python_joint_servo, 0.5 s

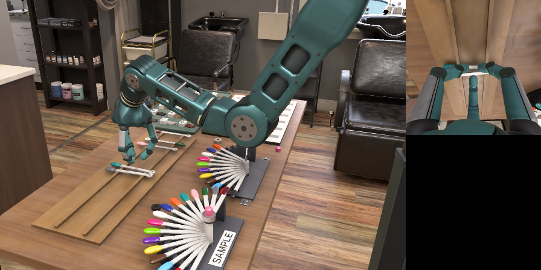R joints 16 22 90 -17 -75 -156, 531 -166 955, -1 0 -100, -75 67 0, 21, tips 0 -19 153, 16 9 152, -16 10 152. Torso joints 790. Base. Camera 208 641 1401, 16 -90 -42, -98 -18 0
arm.servo_j([0.287, 0.385, 1.564, -0.293, -1.316, -2.720])
arm.gripper.move(0.021)
arm.move_thumb(0.000, -0.019, 0.153)
arm.move_index(0.016, 0.009, 0.152)
arm.move_middle(-0.016, 0.010, 0.152)
torso.move(0.790)
base.move(0.000, 0.000, 0.000)

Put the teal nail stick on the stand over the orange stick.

arm.servo_j([0.292, 0.366, 1.510, -0.293, -1.239, -2.701])
arm.move_index(0.017, 0.009, 0.152)
arm.move_middle(-0.017, 0.009, 0.152)
